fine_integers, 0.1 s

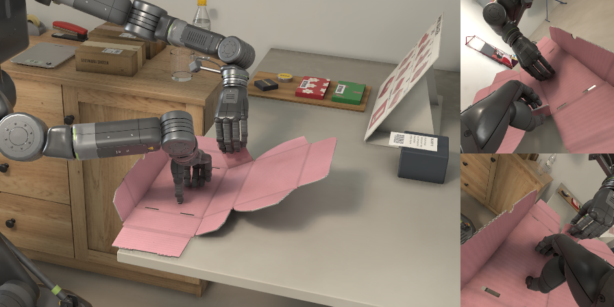R 533 -31 857, 1 0 -100, -5 100 0, 60, tips 15 12 124, 22 86 125, 4 88 125, -13 90 122, -28 92 108. L 587 125 908, 12 1 -99, -8 100 0, 17, tips 15 -31 125, 21 -63 125, 4 -63 126, -13 -62 122, -28 -66 109. Base. Camera 997 -1363 1680, -23 86 -46, 96 28 4
53251,-3072,85676,-822,31320,23,5992,1527,1219,12376,2150,8647,12497,439,8776,12453,-1261,9012,12171,-2798,9159,10840,58667,12478,90802,-1208,30229,42,1657,1527,-3150,12466,2077,-6340,12531,421,-6273,12580,-1252,-6243,12200,-2762,-6573,10926,0,0,0

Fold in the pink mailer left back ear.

53057,-3549,83995,-680,31389,-159,6835,1519,614,12449,2054,8821,12556,422,8890,12523,-1264,8993,12171,-2794,9165,10870,58760,12465,90723,-1209,30242,42,734,1527,-3650,12466,2077,-5840,12531,421,-5673,12579,-1252,-5643,12200,-2762,-6073,10926,0,2,0
